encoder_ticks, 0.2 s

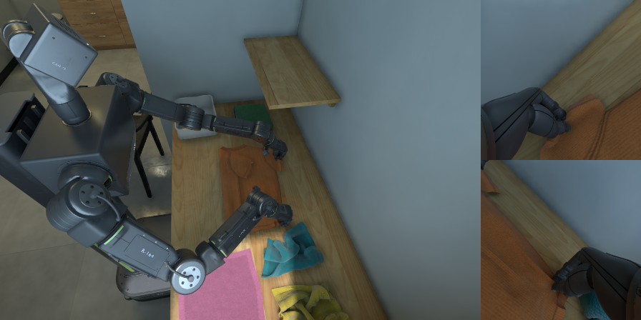R joints 38 26 -46 85 20 -67 41, 602 -151 14, 0 0 -100, 100 0 0, 0, tips 12 33 105, 18 42 106, 5 42 106, -11 38 102, -24 40 92. L joints 47 13 -41 60 19 -60 31, 674 137 14, 0 0 -100, -100 0 0, 0, tips 13 -32 105, 19 -43 106, 5 -42 106, -10 -38 103, -23 -40 92. Torso joints 711. Base. Camera 371 -510 864, 12 61 -78, 99 -17 2
2478,2345,1524,3016,2275,1283,2512,0,12,33,105,18,42,106,5,42,106,-11,38,102,-24,40,92,2581,2198,1580,2728,2262,1364,2397,0,13,-32,105,19,-43,106,5,-42,106,-10,-38,103,-23,-40,92,711,0,0,2048

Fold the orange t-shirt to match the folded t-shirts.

2477,2348,1525,3023,2276,1277,2514,0,18,70,83,15,21,96,4,31,100,-11,38,102,-24,40,92,2577,2206,1582,2755,2262,1344,2401,0,18,-69,83,15,-24,96,4,-29,100,-10,-39,102,-23,-41,92,711,0,0,2048
